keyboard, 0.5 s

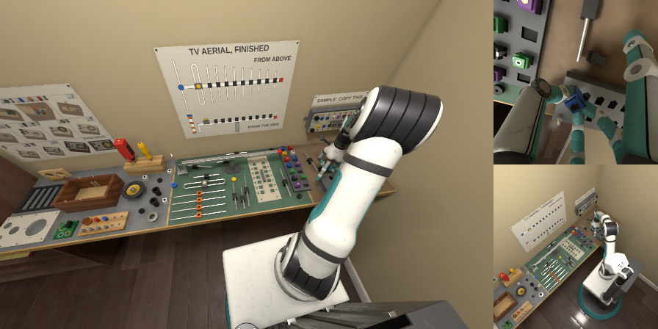R 409 657 536, -1 100 0, 90 1 -43, 18, tips 0 -19 145, 93 -30 144, 6 15 144, -6 15 144, -94 -30 143. Base. Camera 758, 0 77 64, 100 0 0

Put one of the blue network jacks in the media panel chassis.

> d106 s35 e34 x1 index -2 1 1 middle 2 -1 1 ring -2 0 1 little 2 1 1
